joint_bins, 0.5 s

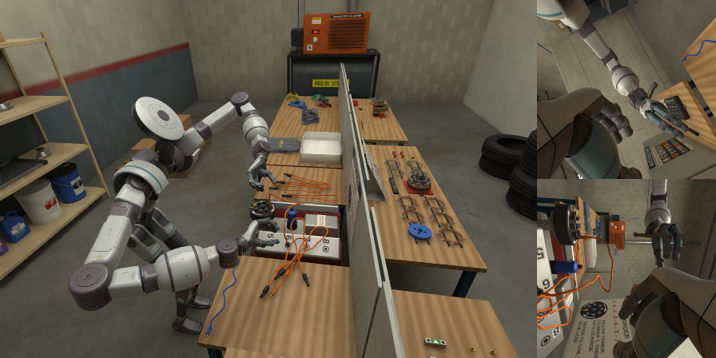R joints 82 79 -66 117 -11 20 33, 694 -238 291, 83 39 -41, -23 89 39, 34, tips 21 31 153, 34 85 155, 9 86 155. L joints 148 49 -126 124 49 20 -34, 632 -53 433, 70 -70 -16, 71 71 0, 50, tips 21 -23 153, 33 -93 155, 9 -93 154. Torso joints 458. Base. Camera 875 -1160 1148, -18 84 -52, 98 18 -4

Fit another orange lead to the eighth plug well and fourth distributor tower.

158 110 107 93 73 209 156 75 128 128 128 128 128 128 128 128 128 128 128 128 128 128 128 128 107 128 128 128 128 128 128 128 128 128 128 128 128 128
